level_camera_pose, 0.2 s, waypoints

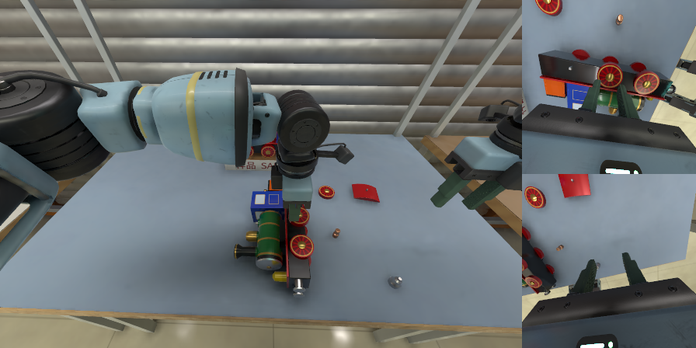R 360 272 217, -1 100 0, 100 1 -9, 47. L 72 336 246, 8 100 -1, -9 0 -100, 30. Base. Camera 444, 0 69 73, 100 0 0
R590568304499600500600501491047 L518584312508600499491500400030 B500500500

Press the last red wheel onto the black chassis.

R582572312499600500598501483034 L506581311507600499491500400030
